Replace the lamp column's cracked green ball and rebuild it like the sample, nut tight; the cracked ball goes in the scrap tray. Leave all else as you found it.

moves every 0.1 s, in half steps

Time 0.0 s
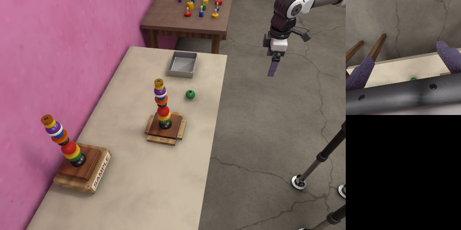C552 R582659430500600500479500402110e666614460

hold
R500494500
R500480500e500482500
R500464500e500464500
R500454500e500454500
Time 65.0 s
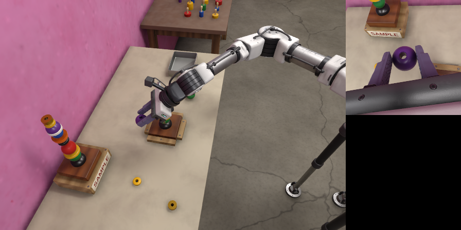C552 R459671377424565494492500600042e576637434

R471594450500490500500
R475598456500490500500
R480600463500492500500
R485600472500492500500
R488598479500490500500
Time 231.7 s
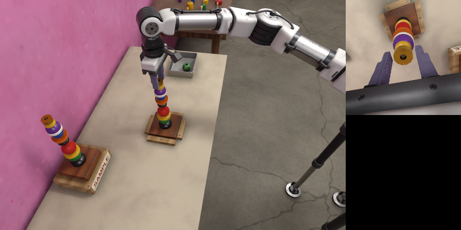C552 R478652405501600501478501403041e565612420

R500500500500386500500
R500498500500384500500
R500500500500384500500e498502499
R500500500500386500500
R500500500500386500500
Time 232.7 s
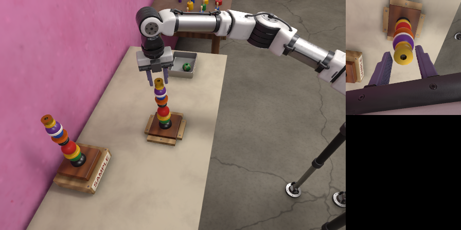C552 R478652405501600501597499525041e564614420

R500500500499384502500e501500503
R500500500499386502500
R499500502500386500500e498500499
R500500500500384500500
R500500500500392500500e496498498
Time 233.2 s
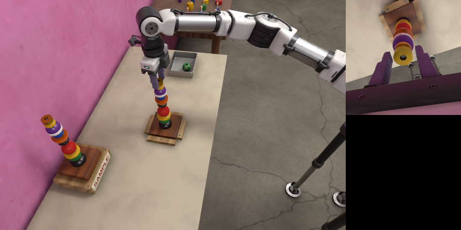C552 R478652405501600500528499596041e564614420

R500500500500430500500
hold
hold
R500500500500500500460
hold
hold
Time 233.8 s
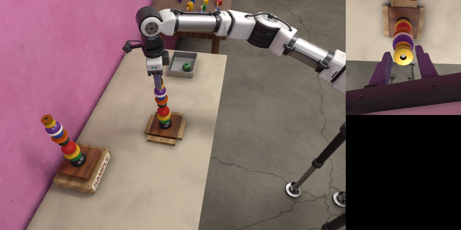C552 R478652405501600501497499600041e564614420

hold
hold
hold
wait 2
R500500500500546500500
R500500500500592500500e502498501
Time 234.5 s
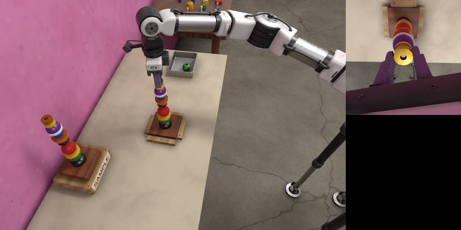C552 R478652405501600501508499600030e564614420

R500500500500614500500
R500500500500614500500
R500500500500616500500e500496500
R500500500500616500500
R500500500500616500500e500496500
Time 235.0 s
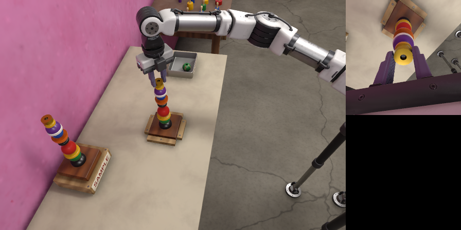C552 R478652405501600500589499545030e564614420

R500500500500614500500
R500500500500614500500e500494500
R500500500501616498500
R500500500500616500500e498494499
R498500499500616500500
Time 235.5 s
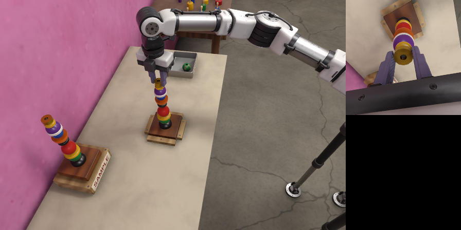C552 R478652405501600501584500447030e564613420

R498500499500616500500e501494498
R498500499500616500500
R500500500500614500500e500496500
R498500499500614500500
R498500499500616500500e501492498
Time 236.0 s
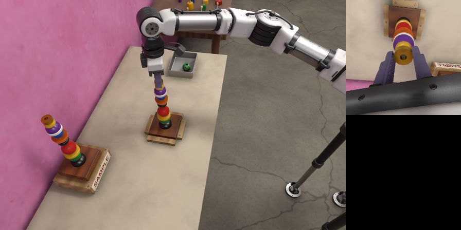C552 R478652405501600501498501400030e564612420

R498500499500616500500
R500500500500616500500e504490500
R500500500500614500500
R498500499500614500500
R498500499500616500500e501496498
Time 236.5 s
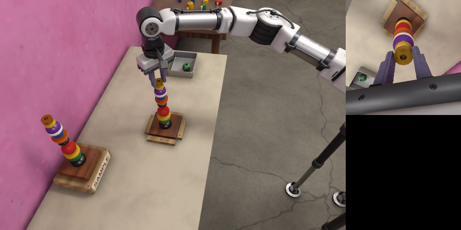C552 R478652405501600501413501450030e565611420

R500500500500616500500
R500500500500616500500e500494500
R500500500500616500500
R500500500500616500500e501490498
R500500500500614500500
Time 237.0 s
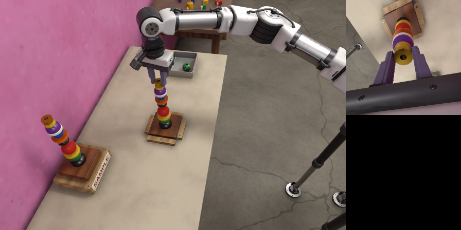C552 R478652405501600501413500549030e565609420

R500500500500608500511
R500500500500570500500e500496500
hold
R500500500500504500500
hold
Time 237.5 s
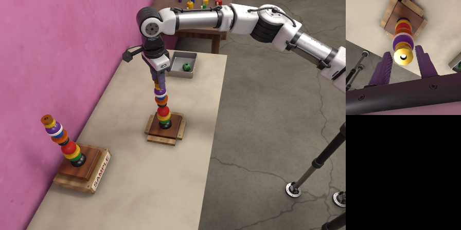C552 R478652405501600501448500586041e565609420

hold
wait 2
R500500500500454500500
R500500500500408500500e500502500
R500502500500386500500
R500500500500386500500
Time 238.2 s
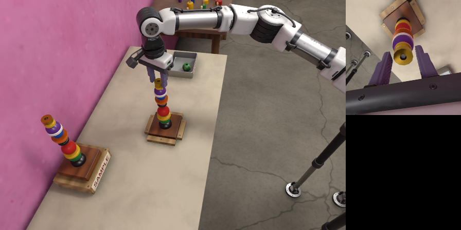C552 R478652405501600501413500549041e565609420

R500500500500386500500e497508501
R500500500500386500500
R500500500500384500500e498500499
R500500500500384500500
R500498500500386500500
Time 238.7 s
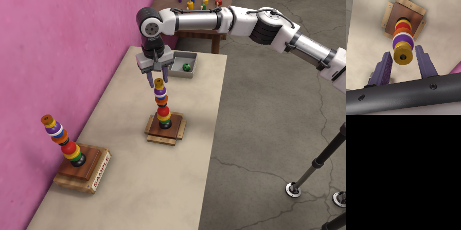C552 R478652405501600501413501451041e565611420

R500502500500386500500e498504499
R500502500500384500500
R500500500500384500500
R500500500500386500500e500500500
R500500500500386500500
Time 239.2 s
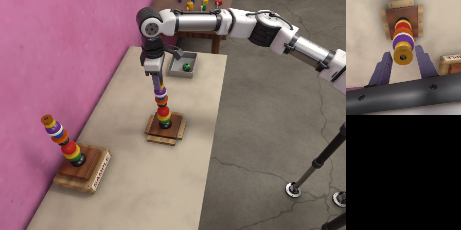C552 R478652405501600500497500400041e564612420

R500498500500384500500
R500500500500384500500e498504499
R500500500500386500500
R500500500500386500500
R500500500500384500500e500502500
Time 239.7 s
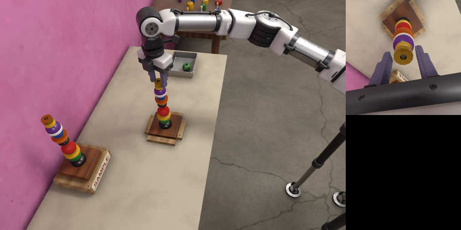C552 R478652405501600500584499446041e564613420

R500500500500384500500
R500500500499386502500
R500502500499386502500e499500502
R499500502500384500500
R500498500500384500500
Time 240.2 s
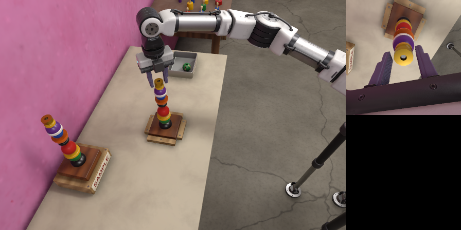C552 R478652405501600500590499544041e564614420

R500500500500386500500e500502500
R500500500500386500500
R500498500500384500500
R501500498500392500500e502500501
R500502500499430502500
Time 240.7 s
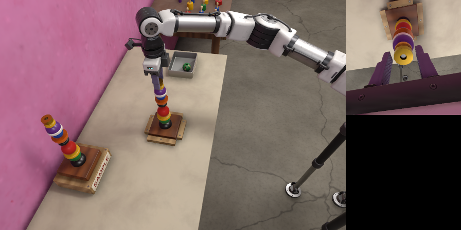C552 R478652405501600501510499599041e564615420

hold
R500500500500496500500
R500500500500500500460
hold
hold
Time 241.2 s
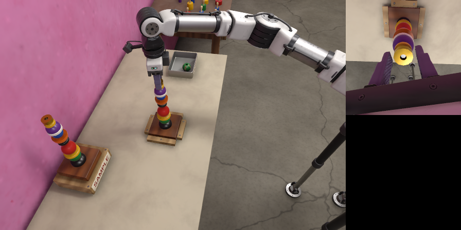C552 R478652405501600500498500600041e564614421

hold
hold
hold
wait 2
R500500500501546498500
R500500500501592498500
